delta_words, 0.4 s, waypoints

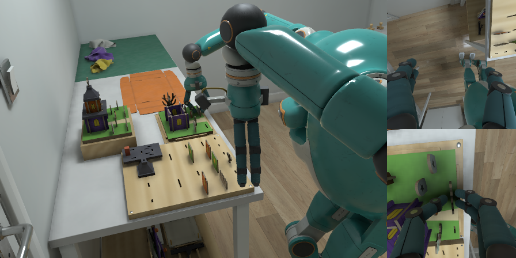R -25 607 1283, 4 100 1, 98 -4 21, 13, tips 0 -16 145, 12 15 147, -12 14 146. L 68 359 548, 0 100 0, 1 0 100, 126, tips 0 75 145, 12 -74 147, -12 -74 147. Base. Camera 631, -4 48 88, 100 7 0

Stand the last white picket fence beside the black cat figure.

R up 22 near 3 open 1t500500500i500499500m500500500 B500500500
